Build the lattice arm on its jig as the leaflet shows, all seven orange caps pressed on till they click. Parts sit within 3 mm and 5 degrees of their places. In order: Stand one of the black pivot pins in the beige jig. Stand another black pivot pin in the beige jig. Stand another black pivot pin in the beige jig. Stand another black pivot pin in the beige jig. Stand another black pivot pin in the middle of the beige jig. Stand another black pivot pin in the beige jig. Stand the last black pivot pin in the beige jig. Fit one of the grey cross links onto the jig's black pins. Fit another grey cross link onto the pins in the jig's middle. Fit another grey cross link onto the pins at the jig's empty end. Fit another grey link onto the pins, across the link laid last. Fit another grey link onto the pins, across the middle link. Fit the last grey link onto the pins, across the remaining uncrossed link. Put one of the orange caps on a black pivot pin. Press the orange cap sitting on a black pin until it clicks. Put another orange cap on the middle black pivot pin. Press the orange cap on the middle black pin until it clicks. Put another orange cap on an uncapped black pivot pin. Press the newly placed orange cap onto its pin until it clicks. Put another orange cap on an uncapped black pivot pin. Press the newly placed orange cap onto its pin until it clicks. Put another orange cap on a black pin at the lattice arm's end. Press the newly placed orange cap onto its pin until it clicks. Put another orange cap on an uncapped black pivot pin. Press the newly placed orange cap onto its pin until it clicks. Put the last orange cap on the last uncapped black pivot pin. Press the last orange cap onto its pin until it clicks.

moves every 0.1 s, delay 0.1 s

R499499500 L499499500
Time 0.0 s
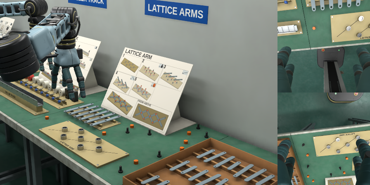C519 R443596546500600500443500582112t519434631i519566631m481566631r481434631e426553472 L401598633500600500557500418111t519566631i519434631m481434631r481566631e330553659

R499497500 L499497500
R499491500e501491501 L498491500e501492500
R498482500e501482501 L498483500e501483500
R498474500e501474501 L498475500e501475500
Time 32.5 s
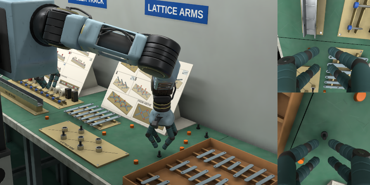C519 R519652567503599510405500532015t519484631i519516631m481516631r481484631e510558496 L400631668510599490569500572014t519515631i519485631m481485631r481515631e325547661

hold
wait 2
R498500500
hold
hold
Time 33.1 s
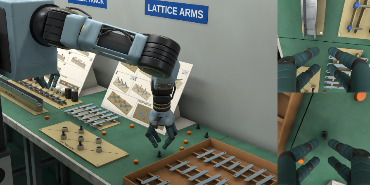C519 R519652567503599510405500532015t519484631i519516631m481516631r481484631e510558496 L400631668510599490569500572014t519515631i519485631m481485631r481515631e325547661

hold
R499506499
R498512498
R498516498
R499515498
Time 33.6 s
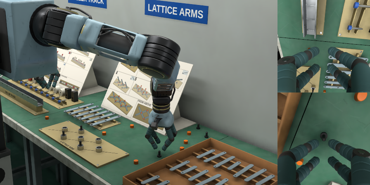C519 R519655567503599510405500532015t519484631i519516631m481516631r481484631e510559497 L400631668510599490569500572014t519515631i519485631m481485631r481515631e325547661

R499510499
hold
hold
Rt500505500i500495500m500496500r500504500
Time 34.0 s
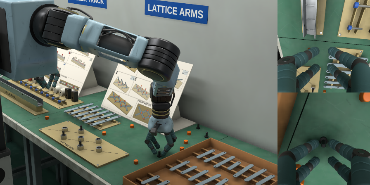C519 R519658567503599510405500532015t519484631i519516631m481516631r481484631e510560498 L400631668510599490569500572014t519515631i519485631m481485631r481515631e325547661

hold
Rt500505500i500495500
Rt500505500i500495500m500496500r500504500
Rt500505500i500495500m500496500r500504500
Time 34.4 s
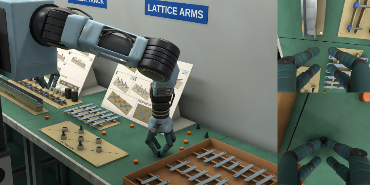C519 R519658567503599510405500532006t519489631i519511631m481512631r481488631e510560498 L400631668510599490569500572014t519515631i519485631m481485631r481515631e325547661

Rt499500500i500500499
Ri500500499m500496500r500504500
Rt500499499m500496500r500504500
Rm500496501
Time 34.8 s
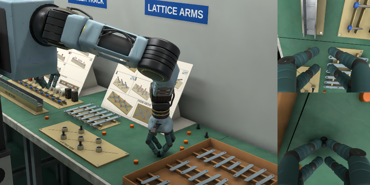C519 R519658567503599510405500532006t518489631i519512631m481508631r481492631e510560498 L400631668510599490569500572014t519515631i519485631m481485631r481515631e325547661

Rt500502500i500498500m500499500r500501500
Rt500505498i500493497m500495497r500505497
hold
R498498499t500505498i500492497m500494497r500506497
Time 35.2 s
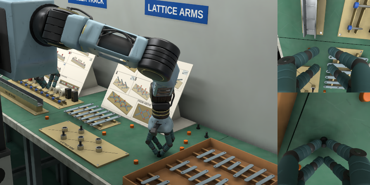C519 R519658567503599510405500532005t518490631i519511631m481507631r481493631e510560498 L400631668510599490569500572014t519515631i519485631m481485631r481515631e325547661

R493491500i500493498
R484484502
R468481505
R453483507500499500500
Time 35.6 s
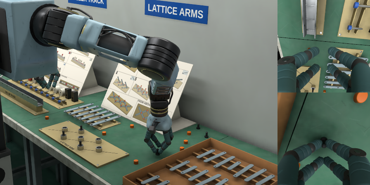C519 R515654567503599510405500532004t518491631i519510631m481506630r481493630e510559496 L400631668510599490569500572014t519515631i519485631m481485631r481515631e325547661

R443487509e502500505
R439490509
R439491509
R438491509
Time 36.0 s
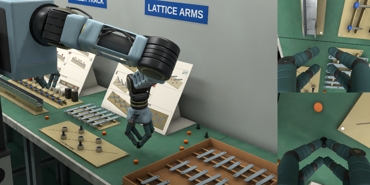C519 R498650570504599510405501532004t518491631i519510631m481506630r481493630e510559498 L400631668510599490569500572014t519515631i519485631m481485631r481515631e325546661

R439492509
R441493509
R450497507
R461501505
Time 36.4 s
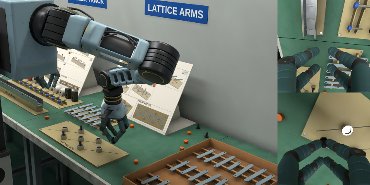C519 R476647572504599510405501532004t518491631i519510631m481506630r481493630e511565506 L400631668510599490569500572014t519515631i519485631m481485631r481515631e326546661

R477502503
hold
hold
hold
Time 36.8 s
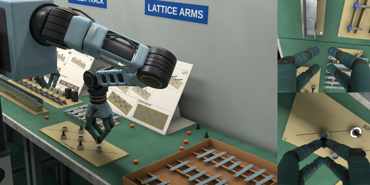C519 R465648574504599510405501532004t518491631i519510631m481506630r481493630e510570512 L400631668510599490569500572014t519515631i519485631m481485631r481515631e326546661

hold
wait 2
R501500499
hold
hold
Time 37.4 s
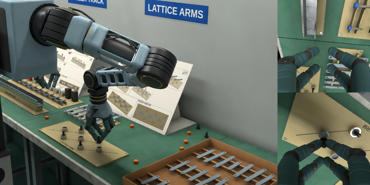C519 R466648574504599510405500532004t518491631i519510631m481506630r481493630e510569512 L400631668510599490569500572014t519515631i519485631m481485631r481515631e326546661

hold
R499506498
R498512497
R498513497
R499510498
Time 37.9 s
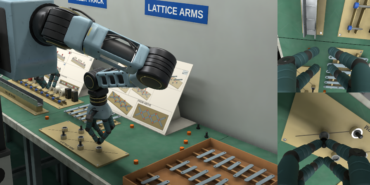C519 R466650573504599510405500532004t518491631i519510631m481506630r481493630e509571512 L400631668510599490569500572014t519515631i519485631m481485631r481515631e326546661

R500508499
R500507499
hold
hold
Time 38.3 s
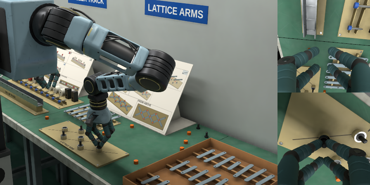C519 R465653573504599510405500532003t518491631i519511631m481506630r481493630e509572512 L400631668510599490569500572014t519515631i519485631m481485631r481515631e326546661

hold
hold
Rt500502499i500496498m500497499r500503499
R499501499500501500500t500499500i500499500m500501500r500501500
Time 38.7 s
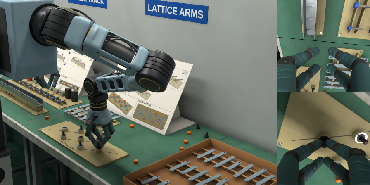C519 R465654573503599510405500532004t518491631i519511631m481506630r481493630e509572512 L400631668510599490569500572014t519515631i519485631m481485631r481515631e326546661

Rt500498500i500502500m500502500r500498500
Rt500496500i500504500m500504500r500496500
R500499499t500494500i500507500m500507500r500493500
R500496499t500495500i500505500m500507500r500493500
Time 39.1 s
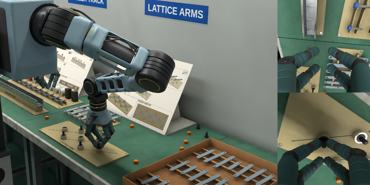C519 R465654573504599510405500532009t518488631i519513631m481509631r481491630e509572512 L400631668510599490569500572014t519515631i519485631m481485631r481515631e326546661

R500486499i500502499m500506500
R503476499i500500499e505487497
R518473504502502499500i500499500r500498501e507480491
R536476509503504499500t500501500i500499500m500499500r500500501
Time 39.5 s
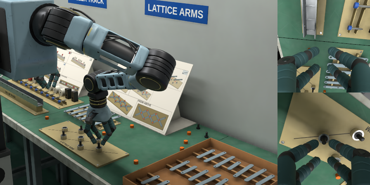C519 R466650573504599510405500532016t518484631i519516631m481515631r481485630e510570511 L400631668510599490569500572014t519515631i519485631m481485631r481515631e326546661

R551486513504505498500t500504498i500494498m500494498r500505498
R558495514505506498500t500501500i500499500m500500501r500501500
R561501515505507497500i500501500r500499500
R561503515505507497500m500503501
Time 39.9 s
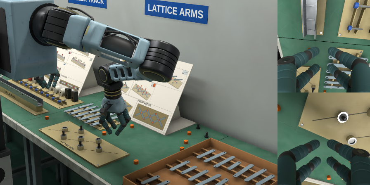C519 R481644578506599514407500538011t518486630i519513630m481512630r481487630e511563506 L400631668510599490569500572014t519515631i519485631m481485631r481515631e326546661

R561503516505507497500
R561503516506507497500
R561503515506506496500
R561503515506506496500e503497509
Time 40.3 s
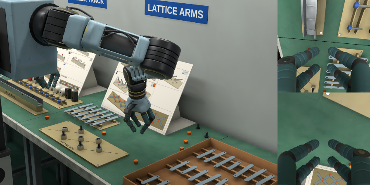C519 R506645586510597520411499547015t518485631i519516631m481515631r481485631e512561505 L400631668510599490569500572014t519515631i519485631m481485631r481515631e325546661

R561503515505507496500
R561503515505507496500
R561503515505507496500
R560503516505507496500
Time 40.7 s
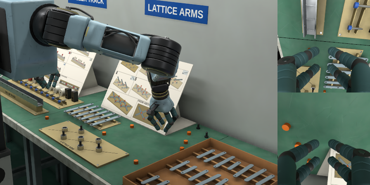C519 R526646592515596525415499553015t518485631i519516631m481515631r481485631e513561509 L400631668510599490569500572014t519515631i519485631m481485631r481515631e325547661

R560503516505507495500
R560504515505507495500
R560504515505507495500
R558505515504506495500
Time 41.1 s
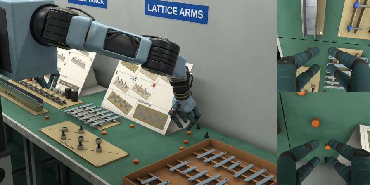C519 R551648600521593529420499560015t518485631i519516631m481515631r481485631e512565521 L400631668510599490569500572014t519515631i519485631m481485631r481515631e325547661

R549507513503506496500
R536508510503505496500
R520506505
R508504501
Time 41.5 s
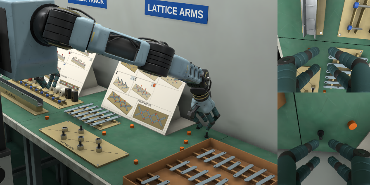C519 R566649605526591532424499565015t518485631i519516631m481515631r481485631e510568531 L400631668510599490569500572014t519515631i519485631m481485631r481515631e325547661

hold
hold
hold
hold
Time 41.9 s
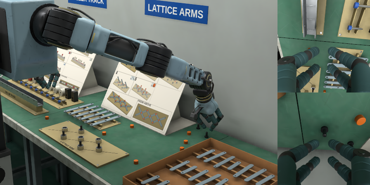C519 R569650606528591532425500566015t518485631i519516631m481515631r481485631e509569534 L400631668510599490569500572014t519515631i519485631m481485631r481515631e325546660

hold
R498499499
hold
R498499499
hold
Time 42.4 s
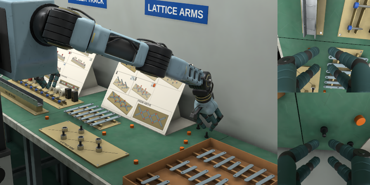C519 R568650606528591532425500566015t518485631i519516631m481515631r481485631e509569534 L400631668510599490569500572014t519515631i519485631m481485631r481515631e325547660

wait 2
R499505499
R498511498
R498515498
R499515498
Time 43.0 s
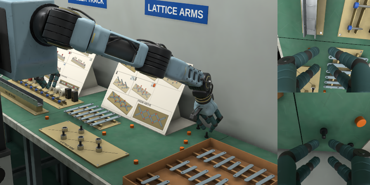C519 R568653606528591532425500566015t518485631i519516631m481515631r481485631e507571535 L400631668510599490569500572014t519515631i519485631m481485631r481515631e325547660

R499510499
hold
hold
Rt500504500i500496500m500495500r500504500
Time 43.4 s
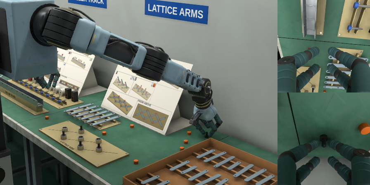C519 R568656606528591532425500566015t518485631i519516631m481515631r481485631e506573537 L400631668510599490569500572014t519515631i519485631m481485631r481515631e325547660

hold
Rt500505500m500495500r500504500
Rt500505500i500496500m500495500r500504500
Rt500505500i500496500m500495500r500504500
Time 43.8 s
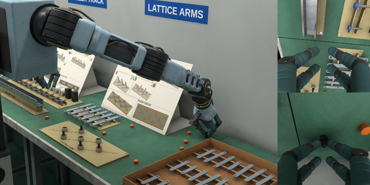C519 R568657606528591532425500566007t518489631i519512631m481511631r481488631e506573537 L400631668510599490569500572014t519515631i519485631m481485631r481515631e325547660

Rt500501500i500501500m500495500r500504500
Rt500499500m500495500r500504500
Rr500504500
Rt500504499i500495499m500497499r500503499
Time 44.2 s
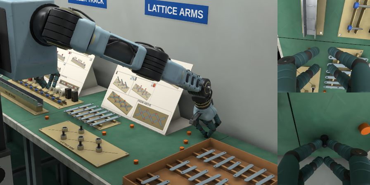C519 R568656606528591532425500566007t518490631i519513631m481506631r481492631e506573537 L400631668510599490569500572014t519515631i519485631m481485631r481515631e325547660

Rt500506498i500492498m500494497r500506497
R498498499
R492491497500499500500t500505498i500492497e507491489
R483484495m500494497
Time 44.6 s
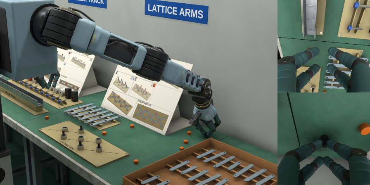C519 R568656606528591532425500566004t518491631i519512631m481505631r481493631e506573537 L400631668510599490569500572014t519515631i519485631m481485631r481515631e325547661

R466483490500498500500
R451486486500497500500
R441490484500496501500
R438493484500496501500
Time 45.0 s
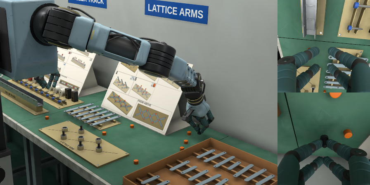C519 R558651603528590532424501565004t518492631i519511631m481505631r481493631e511566524 L400631668510599490569500572014t519515631i519485631m481485631r481515631e325546661

R437495485500496501500
R437496485500495501500
R437497486500495501500e497497476
R437497488500496501500e497498482
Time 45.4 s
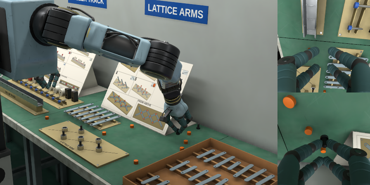C519 R536649596527590534421501561004t518492631i519511631m481505631r481493631e512564510 L400631668510599490569500572014t519515631i519485631m481485631r481515631e325546661

R437496491500496501500
R436496494500496501500
R436496497500496501500
R436496500500496501500
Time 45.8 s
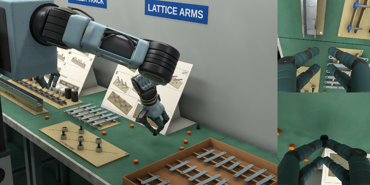C519 R514648592525590535418501557004t518492631i519511631m481505631r481493631e511564505 L400631668510599490569500572014t519515631i519485631m481485631r481515631e326546661

R436496502500496501500
R437496504500496501500
R437496504500496500500
R437496505500496500500e496520526
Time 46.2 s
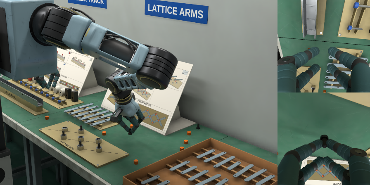C519 R491647592522591536415500553004t518492631i519511631m481505631r481493631e509569508 L400631668510599490569500572014t519515631i519485631m481485631r481515631e326546661

R437496505500496500500e495520531
R437496505500496501500
R438496505500496501500
R440498504500496501500
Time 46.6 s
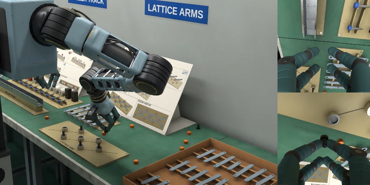C519 R465645593521591537412500548004t518492631i519511631m481505631r481493631e505579521 L400631668510599490569500572014t519515631i519485631m481485631r481515631e326546661

R449501503500496500500
R461504502
R477503501
hold
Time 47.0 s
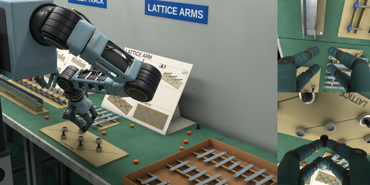C519 R448646594519591537410501544004t518492631i519511631m481505631r481493631e499587530 L400631668510599490569500572014t519515631i519485631m481485631r481515631e326546661

R498500499
hold
hold
hold
